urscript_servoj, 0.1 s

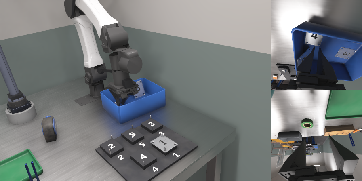R joints -1 -34 135 40 87 -9, 306 -302 122, 64 4 -77, -13 99 -6, 75. L joints 3 -12 135 53 90 -4, 238 293 34, 8 -1 -100, 13 99 0, 14. Camera 910 -135 476, -71 54 -45, 63 77 -8
servoj([-0.0118, -0.5984, 2.3504, 0.6935, 1.5243, -0.1518]) # right
rq_move(0) # right
servoj([0.0492, -0.2157, 2.3575, 0.9194, 1.5632, -0.0770]) # left
rq_move(207) # left

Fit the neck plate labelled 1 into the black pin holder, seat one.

servoj([0.0597, -0.1964, 2.3737, 0.8877, 1.5633, -0.0645]) # left
